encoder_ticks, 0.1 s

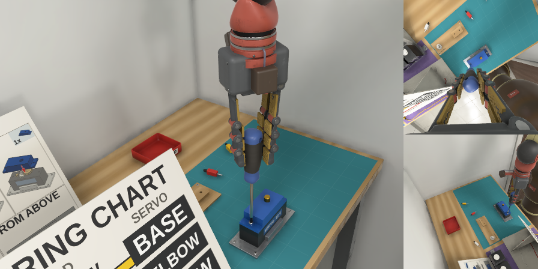R joints -9 3 34 105 0 39 -134, 490 78 219, -1 0 -100, -60 -80 1, 32. Torso joints 269. Camera 238 565 613, 49 -68 -55, -83 -56 -5
1940,2077,2439,3243,2050,2486,528,32,269

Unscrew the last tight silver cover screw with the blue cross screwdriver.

1939,2090,2414,3266,2046,2469,460,22,269
